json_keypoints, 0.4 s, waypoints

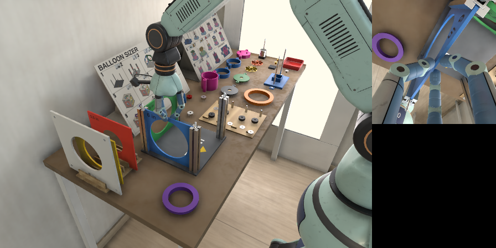R 513 -8 191, 0 5 -100, -2 -100 -5, 12, tips 0 -7 147, 14 10 147, -14 10 147. Base. Camera 101 562 690, 41 -68 -60, -86 -51 0
{"arm": {"points": [512.9, -14.0, 311.2, 512.9, 7.8, 192.1, 512.3, -24.2, 190.5], "thumb": [0.0, -7.3, 146.8], "index": [14.4, 10.1, 147.3], "middle": [-13.7, 10.3, 147.0]}, "base": [0.0, 0.0, 0.000]}

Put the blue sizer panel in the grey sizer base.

{"arm": {"points": [514.8, -12.9, 324.9, 515.1, 20.7, 206.4, 514.0, -34.9, 203.7], "thumb": [0.0, -24.0, 146.4], "index": [23.4, 13.7, 146.7], "middle": [-23.3, 13.8, 146.5]}, "base": [0.0, -0.2, 0.000]}
